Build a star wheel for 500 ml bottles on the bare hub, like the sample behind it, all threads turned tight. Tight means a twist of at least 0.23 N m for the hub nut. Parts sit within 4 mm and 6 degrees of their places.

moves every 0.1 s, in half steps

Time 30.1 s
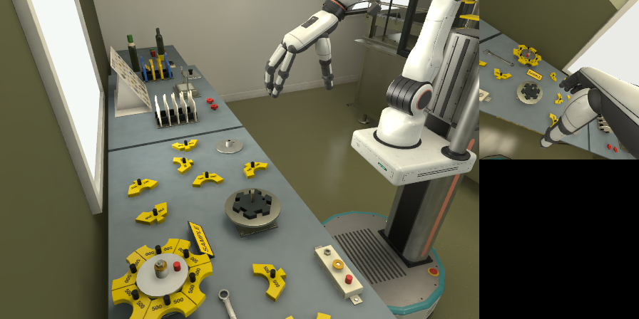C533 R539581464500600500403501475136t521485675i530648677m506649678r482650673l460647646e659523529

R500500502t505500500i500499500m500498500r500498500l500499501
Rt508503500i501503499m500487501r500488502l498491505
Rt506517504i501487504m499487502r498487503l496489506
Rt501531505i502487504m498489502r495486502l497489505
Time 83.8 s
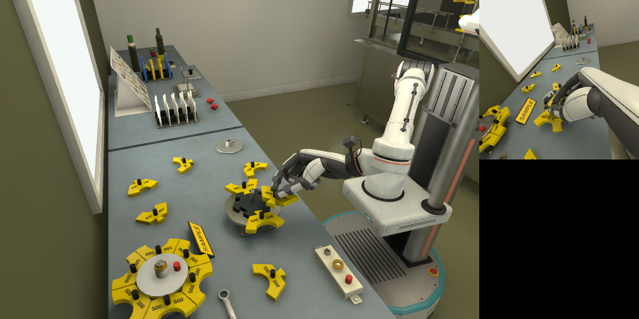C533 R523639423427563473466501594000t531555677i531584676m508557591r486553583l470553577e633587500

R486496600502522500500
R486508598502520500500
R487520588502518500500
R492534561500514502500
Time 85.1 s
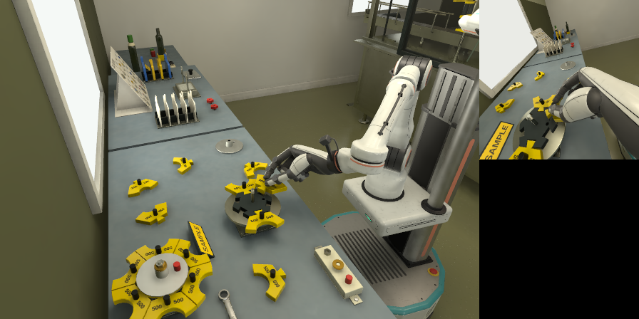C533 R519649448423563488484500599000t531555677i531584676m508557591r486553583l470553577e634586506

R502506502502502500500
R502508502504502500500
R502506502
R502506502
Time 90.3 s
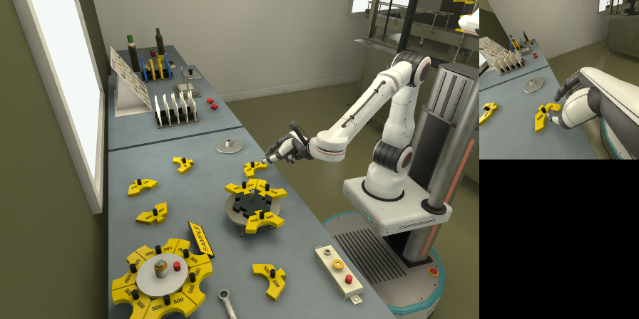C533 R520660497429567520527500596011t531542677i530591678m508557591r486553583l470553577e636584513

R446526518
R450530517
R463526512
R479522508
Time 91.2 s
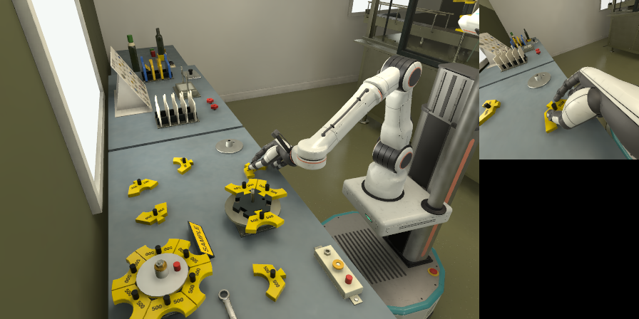C533 R509668501429567520527500596011t531542677i530591678m508557591r486553583l470553577e627586509

Rt499510500i501489497
Ri501488496
Rt500511500i500488496
Rt500506500i499488495
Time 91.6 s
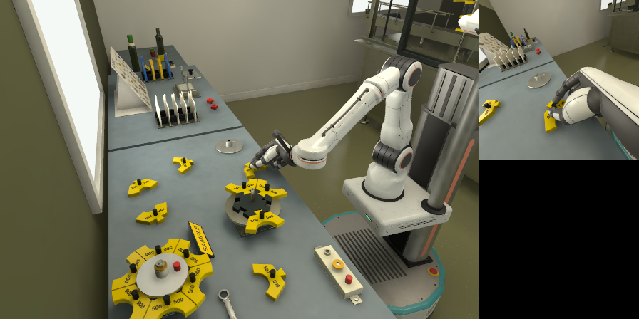C533 R509668501429567520527500596000t530550678i531581675m508557591r486553583l470553577e627586509

Rt501512498i499488495
Rt500517496
Rt501520495
Rt503522494
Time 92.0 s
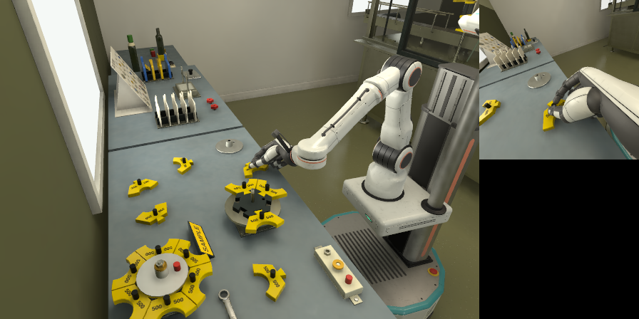C533 R509668501429567520527500596000t531552678i531581674m508557591r486553583l470553577e627586509

Rt503522493
Rt503519494
hold
hold
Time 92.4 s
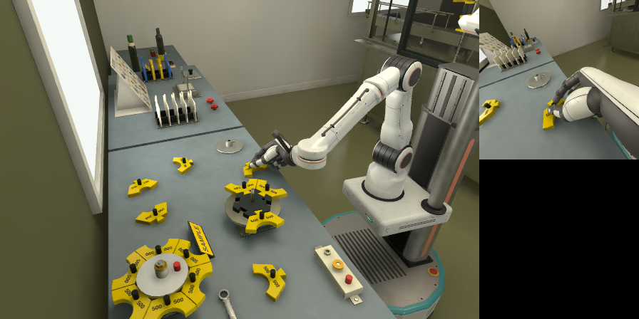C533 R509668501429567520527500596000t532553678i531583675m508557591r486553583l470553577e627586509

R500486500
R500468500
R502440500500494500500
R506420495500486500500
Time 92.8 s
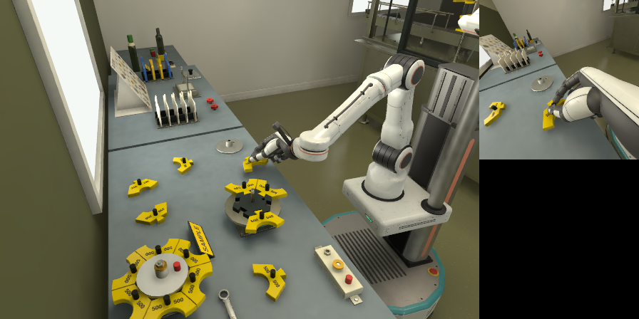C533 R509659500428567518524500597000t532553678i531583675m508557591r486553583l470553577e629586510

R510410477500480500500
R513414454500478500500
R519434432500474500500
R521454415500470500500
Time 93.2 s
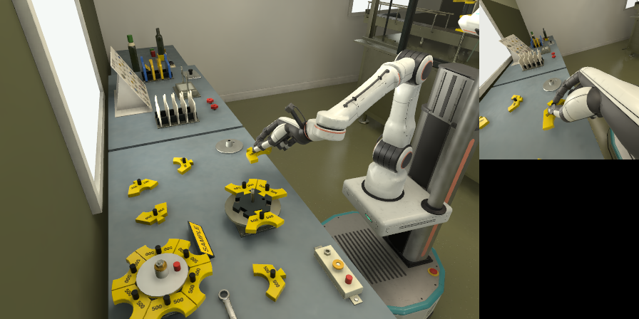C533 R512643487427568504505500600000t532553678i531583675m508557591r486553583l470553577e639584516

R524474405500470500500
R524490401500468500500
R522498403498468500500
R524500401498468500500
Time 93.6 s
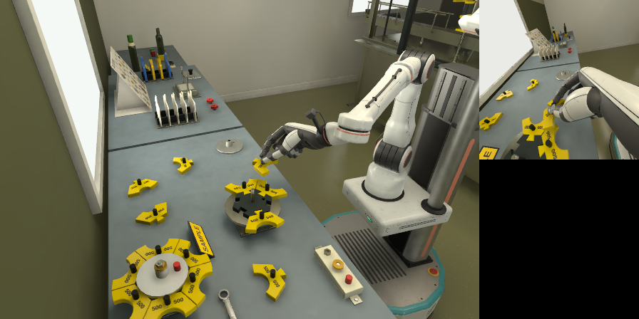C533 R518641465428568488482499598000t532553678i531583675m508557591r486553583l470553577e641584517

R524500401498468498500
R524502403498470498500
R522506403498472498500
R521512407500474498500
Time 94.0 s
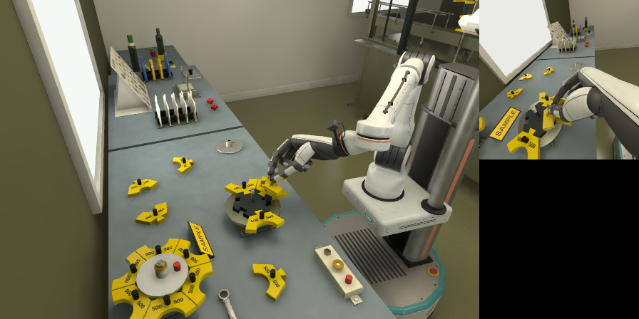C533 R523642442433569473462499593000t532553678i531583675m508557591r486553583l470553577e640584515

R516522426500480498500
R513528448498486500500
R507528473
R503524494
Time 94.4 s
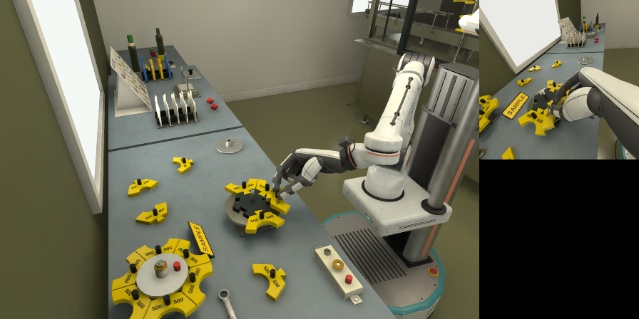C533 R526647432435569468455499589000t532553678i531583675m508557591r486553583l470553577e638584510

R500512502
hold
hold
R500500504
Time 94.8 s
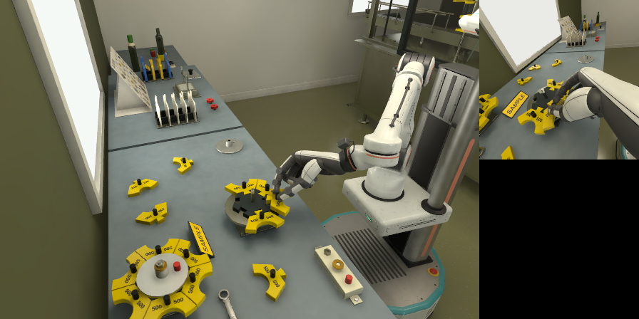C533 R526648432435569467455500589000t532553678i531583675m508557591r486553583l470553577e638585510

R498502504500500496500
R496504504499500494500
R498506502
R500508502498500498500
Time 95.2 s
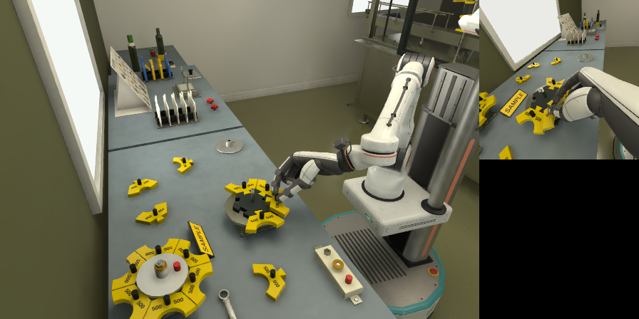C533 R525650432438571467455501589000t532553678i531583675m508557591r486553583l470553577e638585510

R500510502498500498500
R500510502
R500510502
R502508502
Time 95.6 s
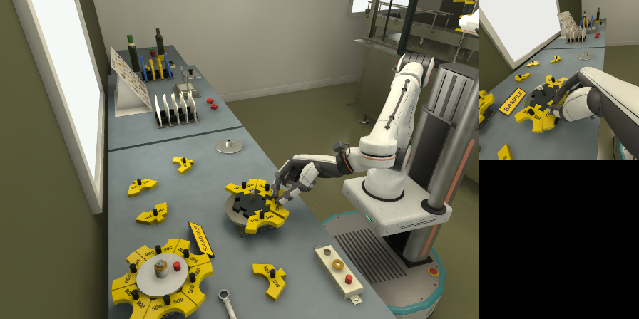C533 R525653432438571467455502589000t532553678i531583675m508557591r486553583l470553577e638585510

R502508504
R500510502
R500508502
R500508502
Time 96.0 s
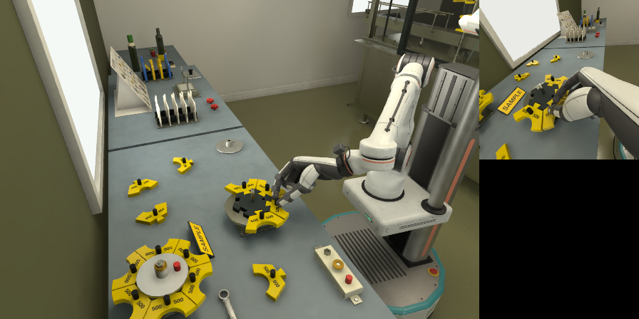C533 R525654432438571467455502589000t532553678i531582675m508557591r486553583l470553577e638585509

R500498502
hold
hold
hold
hold
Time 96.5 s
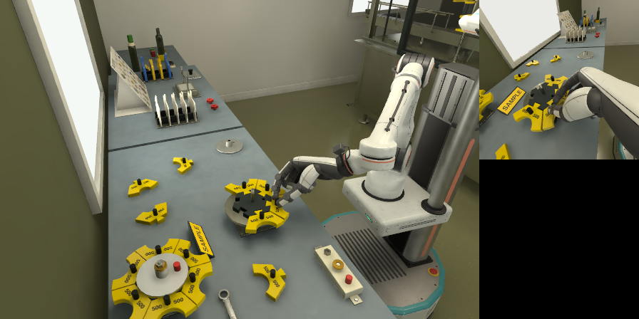C533 R525654432438571467455502589000t532553678i531582675m508557591r486553583l470553577e638585510

hold
Rt503492499i499506500
Rt506495498i498506500
Rt508495497
Rt502489499i499506499
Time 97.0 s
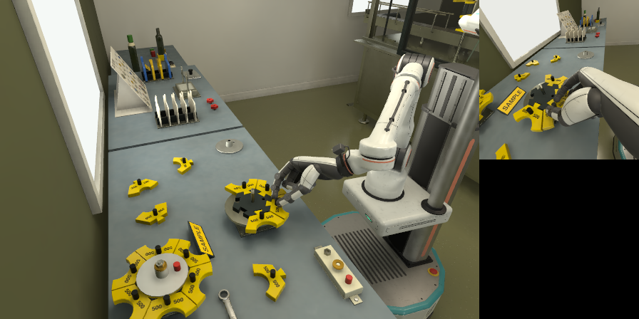C533 R525654432438571467455502589003t539548676i529588675m508557591r486553583l470553577e637585509

Rt495492501i500506502
Rt493495502i501502502
Rt494500501i500497501
Ri500497501
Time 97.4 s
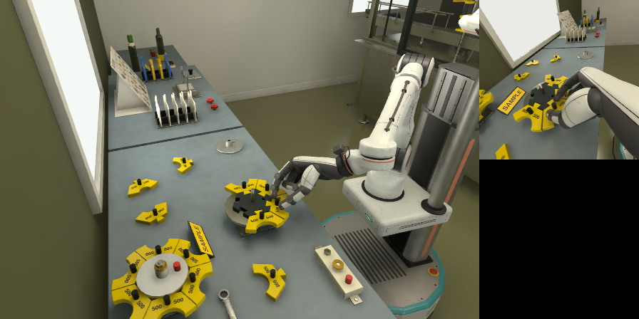C533 R525654432438571467455502589011t532542677i530590676m508557591r486553583l470553577e637585509

hold
Rt499500500
Ri500501501
hold
R500496502
R498486502
R497474506
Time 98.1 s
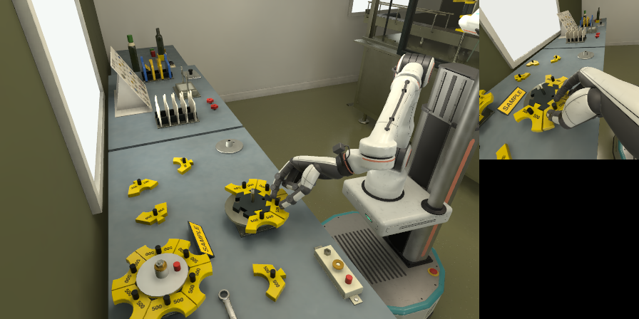C533 R525653432438571467455502589011t531542677i530591678m508557591r486553583l470553577e638585510

R481464526500496500500
R461460550500488500500
R445470570500482502500
R434484579498480504500
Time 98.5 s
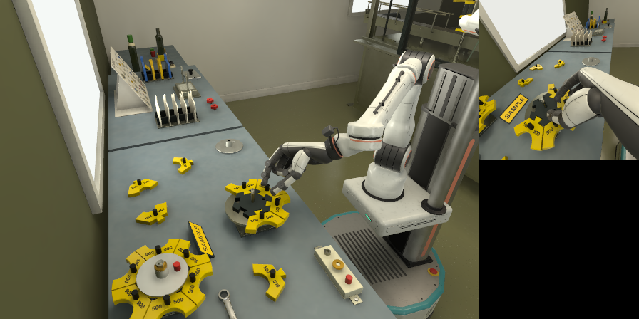C533 R517646441441571462448502585011t531542677i530591678m508557591r486553583l470553577e641584517

R430496584498478504500
R429502588498476502500
R431504588498476502500
R432504583498476504500
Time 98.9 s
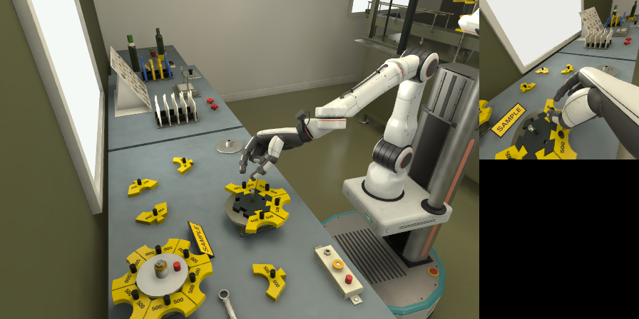C533 R502646458448570450433503574011t531542677i530591678m508557591r486553583l470553577e646584522

R445502570498480504500
R457502555500484504500
R463502546500486504500
R464502544500488502500
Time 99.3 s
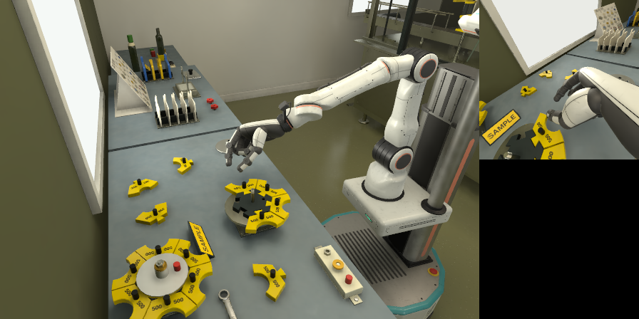C533 R491647470455569443422502563011t531542677i530591678m508557591r486553583l470553577e644584521

R468500540498490502500
R471500535498490502500
R475502535500490502500
R475500533500490502500
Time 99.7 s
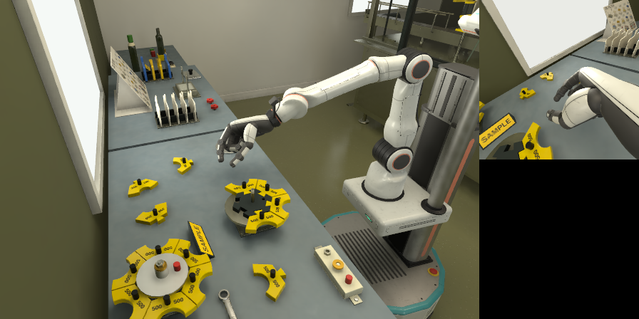C533 R485648477460568439417502556011t531542677i530591678m508557591r486553583l470553577e639584520

R475500533500490502500
R473500535500490502500
R471502535498490502500
R470502537498488502500
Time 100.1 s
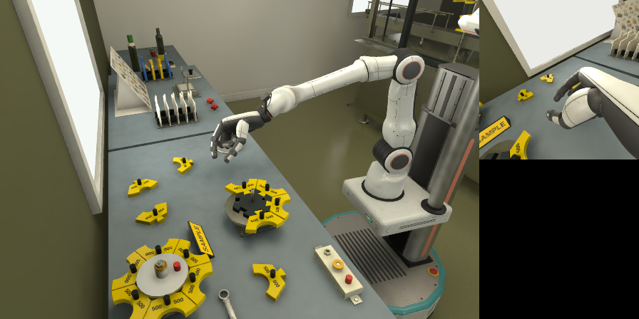C533 R479648484465567435413502549011t531542677i530591678m508557591r486553583l470553577e633584520

R468502538498486502500
R468500538498486502500
R453502553498482502500
R437504573498476502500
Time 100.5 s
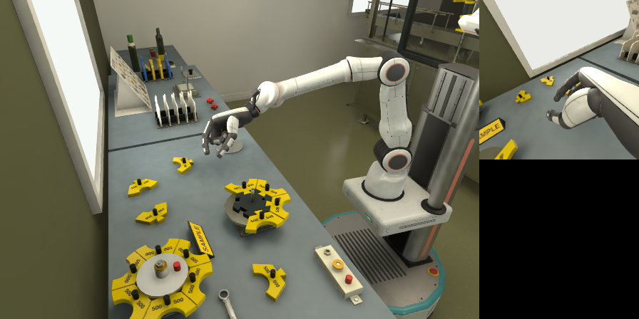C533 R470649493472566430407501538011t531542677i530591678m508557591r486553583l470553577e621587523

R428506582496472502500
R426504582496472502500
R432504577496476502500
R437506571498480502500
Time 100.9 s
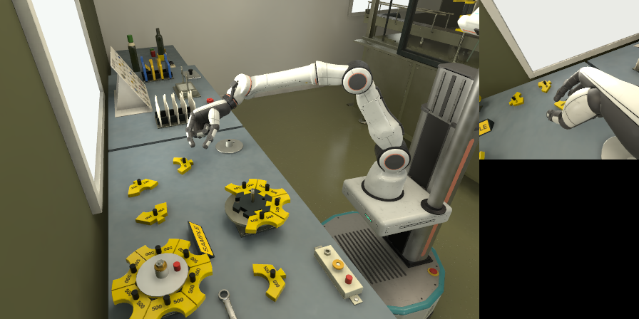C533 R457650507486565425402501520011t531542677i530591678m508557591r486553583l470553577e597599532

R444508564498484502500
R453510553496488502500
R459510547496490502500
R462512540498492502500
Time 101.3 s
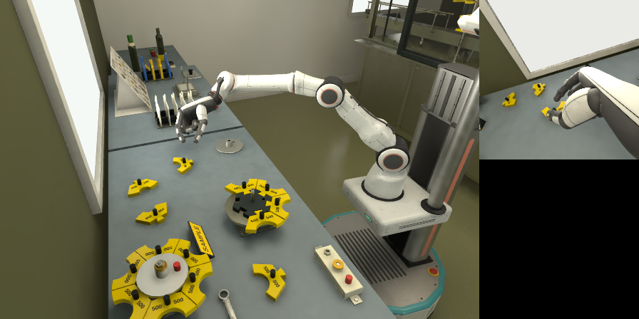C533 R444652522496564423400501506011t531542677i530591678m508557591r486553583l470553577e579616542

R468520536498494502500
R475524529498494502500
R486524518
R494518505
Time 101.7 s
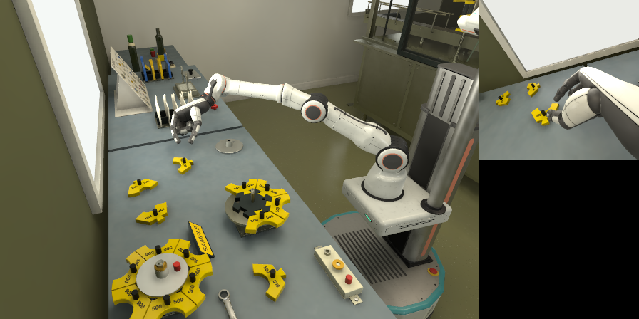C533 R439658528499563423400500501011t531542677i530591678m508557591r486553583l470553577e570633548

R500508498
R502502498500500500500
hold
hold
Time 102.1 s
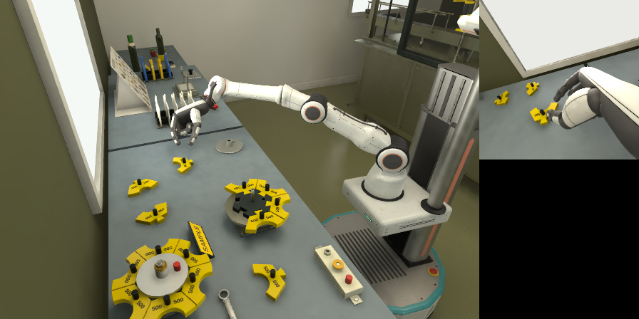C533 R438659528499563422400500501011t531542677i530591678m508557591r486553583l470553577e570634548

hold
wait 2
R504498496
hold
hold
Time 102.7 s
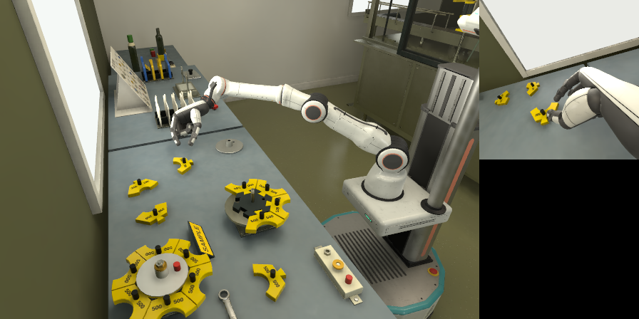C533 R438659528499563422400500501011t531542677i530591678m508557591r486553583l470553577e570633547

hold
R503502490
R503508476
R506518457
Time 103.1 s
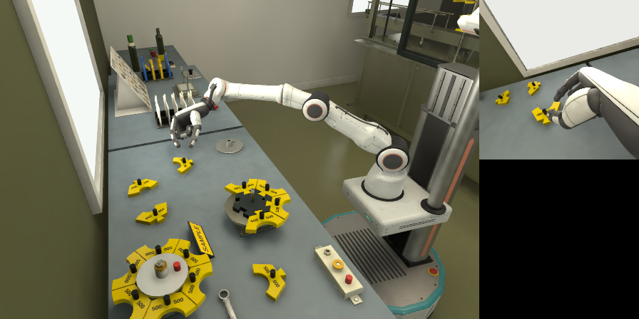C533 R439661524499563422400500501011t531542677i530591678m508557591r486553583l470553577e571630546

R507524447
R505526449
R502526464
R503522476
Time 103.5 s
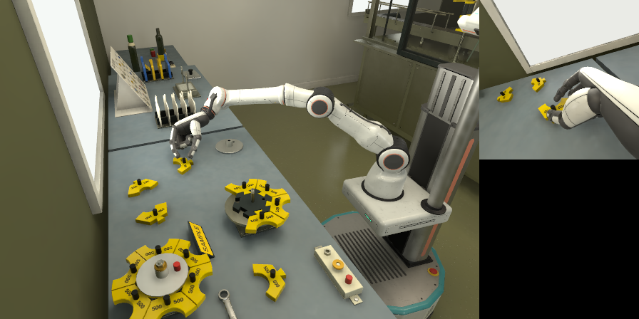C533 R439667515499563422400500501011t531542677i530591678m508557591r486553583l470553577e573624541

R503514488
R502504496
R502500498
hold
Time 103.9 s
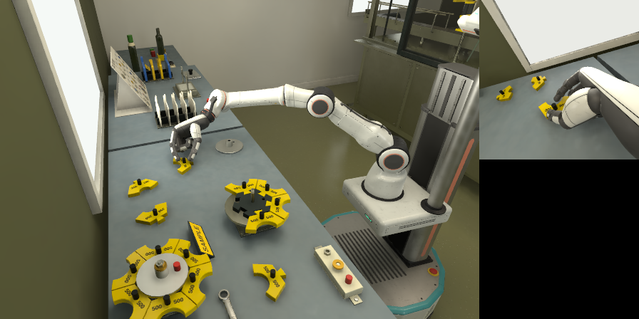C533 R439669514499563422400500501011t531542677i530591678m508557591r486553583l470553577e573624541

hold
Rt500510500i501494500
Rt499511500i501488496
Rt499511500i501488496
Ri499488496
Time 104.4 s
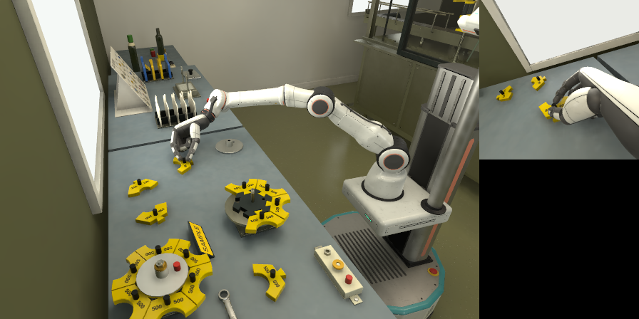C533 R439669514499563422400500501000t530550678i531582675m508557591r486553583l470553577e573624540

Rt500509499i499488495
Rt500514497
Rt500519495
Rt502519494
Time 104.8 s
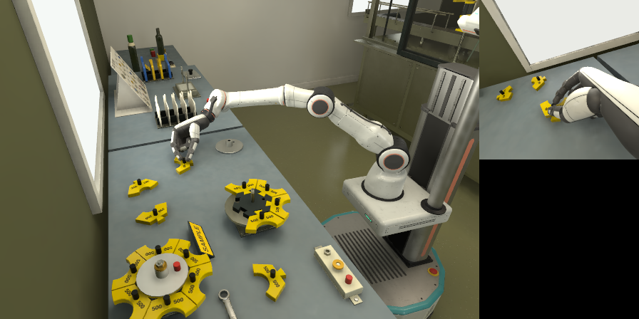C533 R439669514499563422400500501000t531552678i531581675m508557591r486553583l470553577e573624541

Rt503517495
hold
hold
R502484500
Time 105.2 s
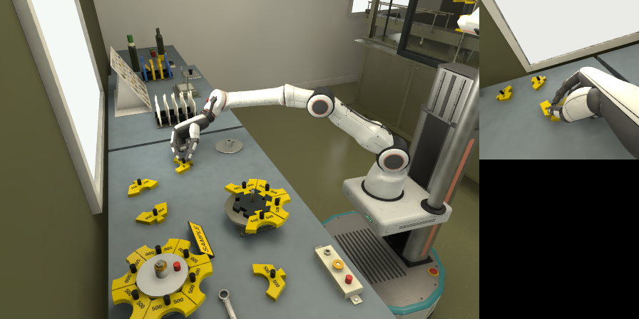C533 R439669514499563422400500501000t532553678i531582675m508557591r486553583l470553577e573624541

R504468496
R510446483500496500500
R521432466500492500500
R532434442500488502500
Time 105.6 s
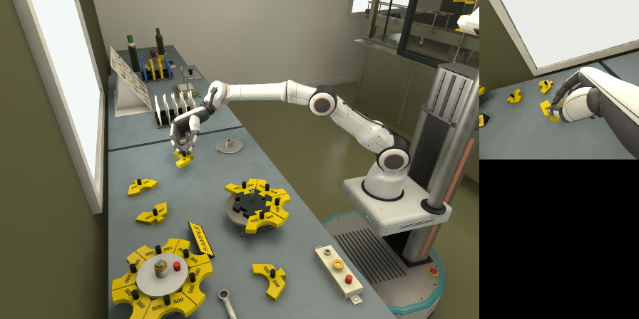C533 R442657508502563422400500498000t532553678i531582675m508557591r486553583l470553577e575621539

R544450423500486502500
R549466410500484500500
R551476406500484500500
R551484406500482500500
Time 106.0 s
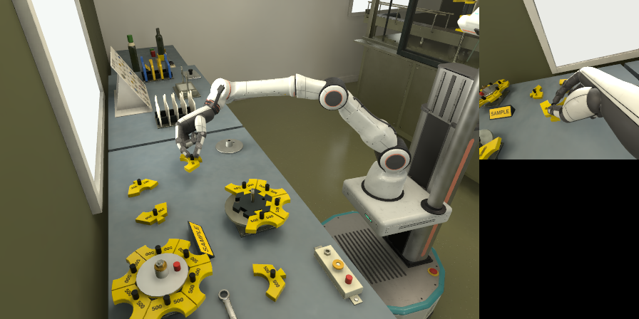C533 R453650489510563423401499486000t532553678i531582675m508557591r486553583l470553577e581612532

R553484406500482498500
R551484406500480498500
R551484406500480500500
R551486406500480500500
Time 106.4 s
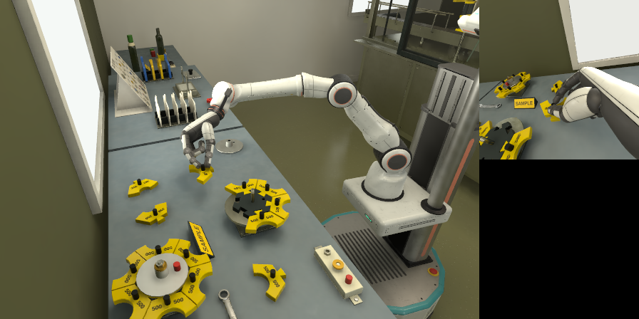C533 R465647468521563425404500472000t532553678i531582675m508557591r486553583l470553577e585607525

R553484406500480500500
R551484406500482500500
R549484408500482500500
R551486406500482500500
